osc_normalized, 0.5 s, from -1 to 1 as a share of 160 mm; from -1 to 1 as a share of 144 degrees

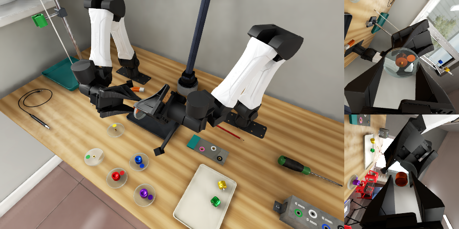R 337 -5 187, 0 100 1, -45 -1 89, 40. L 345 19 188, -2 -100 -1, 45 -2 89, 69. Camera 618 311 634, -53 -35 -77, -54 84 -1

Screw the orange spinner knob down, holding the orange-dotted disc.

[0.028, 0.003, -0.013, 0.000, -0.446, -0.005, -0.07, -0.009, 0.003, -0.017, 0.004, 0.440, 0.006, -0.56]
